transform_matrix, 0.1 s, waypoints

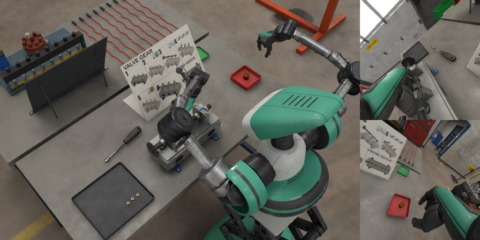R 472 -399 250, 0 0 -100, 97 -25 0, 23, tips 15 21 125, 15 73 125, 6 44 74, -10 40 66, -21 39 59. L 487 98 156, 0 0 -100, 5 -100 0, 0, tips 17 -36 106, 20 -56 108, 7 -45 63, -10 -43 56, -22 -42 51. Base. Camera -263 698 1404, 47 -38 -80, -65 -76 -2
right matrix: 0.252 0.968 -0.003 0.472 0.968 -0.252 -0.001 -0.399 -0.001 -0.002 -1.000 0.250; gripper: 0.023; thumb: 0.015 0.021 0.125; index: 0.015 0.073 0.125; middle: 0.006 0.044 0.074; ring: -0.010 0.040 0.066; little: -0.021 0.039 0.059
left matrix: 0.999 0.048 -0.001 0.487 0.048 -0.999 -0.003 0.098 -0.001 0.003 -1.000 0.156; gripper: 0.000; thumb: 0.017 -0.036 0.106; index: 0.020 -0.056 0.108; middle: 0.007 -0.045 0.063; ring: -0.010 -0.043 0.056; little: -0.022 -0.042 0.051
base: 0.000 0.000 0.000

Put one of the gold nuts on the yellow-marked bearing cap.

right matrix: 0.252 0.968 -0.001 0.472 0.968 -0.252 -0.004 -0.399 -0.005 0.000 -1.000 0.250; middle: 0.007 0.044 0.074; ring: -0.010 0.040 0.065; little: -0.021 0.039 0.060
left matrix: 0.712 -0.703 -0.002 0.490 -0.703 -0.712 0.001 0.099 -0.002 0.001 -1.000 0.156; thumb: 0.018 -0.042 0.103; index: 0.021 -0.048 0.103; little: -0.021 -0.041 0.052
